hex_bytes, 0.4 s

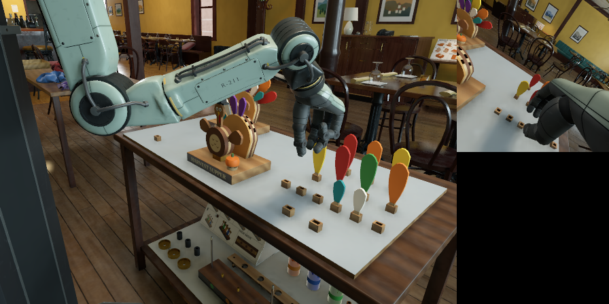R 186 253 663, -3 100 6, 77 -1 63, 24, tips 19 35 149, 30 78 150, 8 77 150, -13 48 80. Base. Camera 420, 0 38 93, 100 -1 0

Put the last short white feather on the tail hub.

3BA96E93682A7837BCCA0800800800800800800800800800800800800800800800
